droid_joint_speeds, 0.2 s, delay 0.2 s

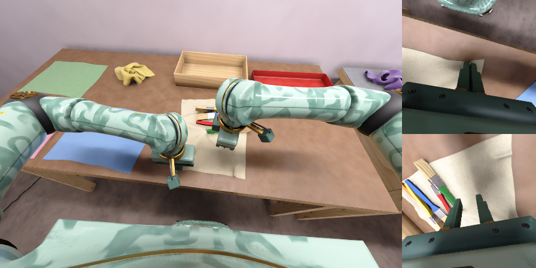R joints 86 25 -85 122 107 -120 59, 410 -58 81, 19 -1 -98, -96 21 -19, 28. L joints 81 31 -94 130 102 -110 134, 331 88 19, 1 0 -100, 2 100 0, 3. Torso joints 260. Base. Camera 169 4 481, 54 3 -84, 6 -100 0

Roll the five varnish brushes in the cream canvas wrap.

[-0.11, -0.02, 0.02, 0.00, -0.34, -0.05, -0.66, 0.74, 0.00, 0.00, 0.00, 0.00, 0.00, 0.00, 0.00, 0.97, 0.000, 0.000, 0.000, 0.00]
